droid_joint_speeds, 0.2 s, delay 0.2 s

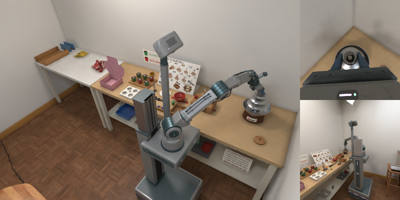R joints -46 50 35 64 -56 44 -132, 437 676 1054, 43 45 -78, 72 -69 -1, 45. Torso joints 519. Base. Camera 560 -749 2069, -51 58 -64, 80 59 -10

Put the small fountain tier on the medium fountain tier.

[0.00, 0.00, 0.00, 0.00, 0.00, 0.00, 0.00, 0.43, 0.000, 0.000, 0.000, 0.00]
